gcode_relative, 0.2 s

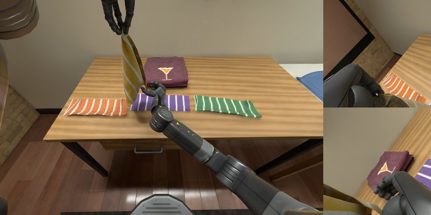R 590 65 972, 70 71 -10, 70 -71 -12, 44, tips 15 17 124, 21 76 126, 4 76 125, -12 77 122, -28 79 109. L 575 127 1226, 4 14 -99, -31 -94 -15, 0, tips 16 -37 126, 21 -52 126, 1 -50 127, -12 -47 122, -28 -49 109. Base. Head 0 46. Camera 96 0 1377, 66 0 -75, 0 -100 0

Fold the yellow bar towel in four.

T1 G91 G1 X0.0 Y0.0 Z0.0 A0.0 B0.0 C0.0 S43.9
